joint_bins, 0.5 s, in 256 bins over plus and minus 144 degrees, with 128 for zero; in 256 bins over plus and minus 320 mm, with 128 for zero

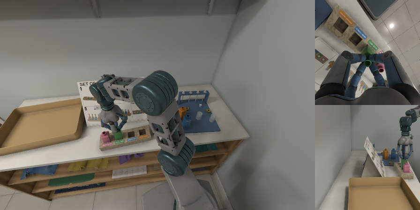R joints -14 -31 13 105 -1 62 -48, 474 300 139, 0 0 -100, -7 100 0, 20, tips 0 -20 157, 20 0 157, 0 20 157, -19 0 157. Torso joints 544. Base. Camera 21 149 719, 71 -13 -70, -18 -98 0

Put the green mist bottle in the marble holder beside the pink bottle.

128 128 129 129 128 126 128 8 128 128 128 128 128 128 128 128 128 128 128 128 128 128 128 128
